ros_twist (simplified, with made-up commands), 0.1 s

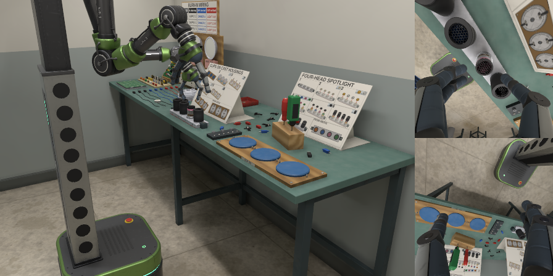R 279 -479 1128, 4 14 -99, -46 88 10, 126, tips 0 -75 146, 12 74 147, -12 74 147. L 538 84 936, -1 1 -100, 78 -62 -1, 60, tips 0 39 145, 12 -38 146, -12 -38 146. Base. Camera -251 -1620 1380, 43 83 -34, 88 -47 -2

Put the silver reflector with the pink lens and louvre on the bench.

right_twist: {linear: {x: 0.000, y: 0.000, z: 0.000}, angular: {x: 0.00, y: 0.00, z: 0.00}}
right_gripper: {position: 0.126}
right_thumb: {thumb_x: 0.000, thumb_y: 0.000, thumb_z: 0.000}
right_index: {index_x: 0.000, index_y: 0.000, index_z: 0.000}
right_middle: {middle_x: 0.000, middle_y: 0.000, middle_z: 0.000}
left_twist: {linear: {x: 0.001, y: 0.001, z: -0.107}, angular: {x: 0.00, y: 0.00, z: 0.00}}
left_gripper: {position: 0.060}
left_thumb: {thumb_x: 0.000, thumb_y: 0.000, thumb_z: 0.000}
left_index: {index_x: 0.000, index_y: 0.000, index_z: 0.000}
left_middle: {middle_x: 0.000, middle_y: 0.000, middle_z: 0.000}
cmd_vel: {linear: {x: 0.000, y: 0.000}, angular: {z: 0.00}}
